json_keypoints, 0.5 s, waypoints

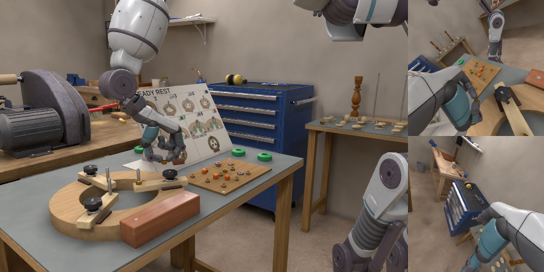R 599 53 573, 0 0 -100, 100 0 0, 119, tips 21 -14 152, 30 130 154, 6 130 155. L -6 732 80, 1 0 -100, -43 90 0, 2, tips 24 -40 134, 27 -70 136, 9 -56 81. Base. Camera -887 663 373, 97 -5 -24, -5 -100 0
{"right": {"points": [598.7, 53.4, 692.9, 529.6, 53.3, 572.7, 668.6, 53.4, 573.2], "thumb": [21.3, -13.6, 151.9], "index": [30.0, 129.6, 153.6], "middle": [5.7, 130.3, 154.5]}, "left": {"points": [-7.4, 731.7, 200.1, -11.1, 741.7, 80.1, -1.7, 722.0, 80.2], "thumb": [24.4, -40.4, 133.7], "index": [27.2, -69.7, 136.2], "middle": [8.7, -55.5, 80.9]}, "base": [0.0, 0.0, 0.000]}

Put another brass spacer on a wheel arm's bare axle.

{"right": {"points": [598.6, 53.4, 693.0, 529.4, 53.3, 572.8, 668.4, 53.4, 573.2], "thumb": [21.2, -13.5, 151.9], "middle": [5.7, 130.2, 154.5]}, "left": {"points": [-83.3, 870.5, 234.8, -82.0, 880.7, 114.8, -81.9, 860.7, 114.8], "thumb": [25.1, -45.4, 131.7], "index": [28.0, -65.0, 134.0], "middle": [8.7, -55.6, 80.8]}, "base": [0.0, 0.1, 0.000]}
